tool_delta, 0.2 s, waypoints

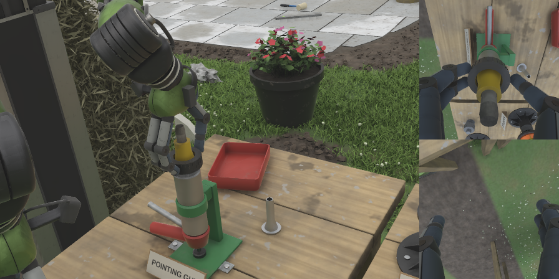R -243 415 373, 5 100 -7, 61 -8 -79, 126, tips 0 -75 146, 12 74 147, -12 74 147. L -89 412 696, 0 100 0, 64 0 77, 56, tips 0 39 145, 12 -33 147, -12 -35 147. Camera 640, -5 48 87, 99 11 0

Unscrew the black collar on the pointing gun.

R500500500500500500500 L500501501500500558508t500503500i500493500m500495500
